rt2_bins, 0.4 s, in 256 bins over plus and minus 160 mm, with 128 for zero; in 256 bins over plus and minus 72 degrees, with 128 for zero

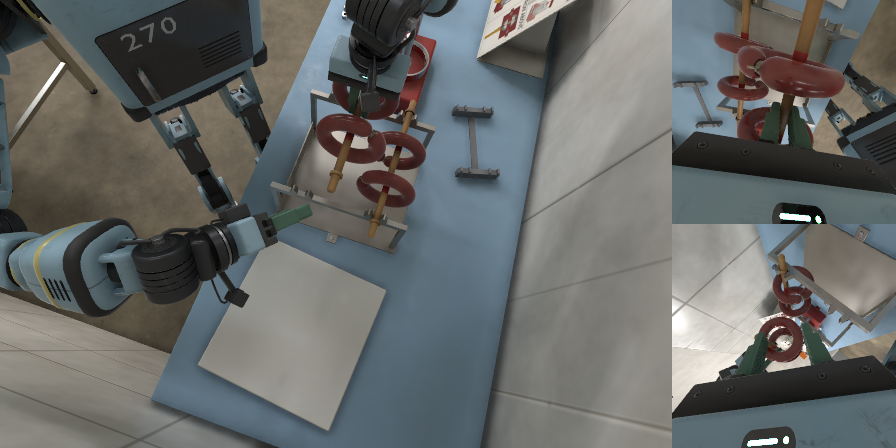R 475 -4 275, -3 91 -42, -43 -39 -82, 48. L 376 189 301, -4 -2 -100, -77 -64 4, 13. Base. Camera 675 -81 851, -25 21 -95, 54 84 4

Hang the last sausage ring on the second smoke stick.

0 130 124 128 128 128 128 143 99 102 81 128 129 127 255 128 128 128
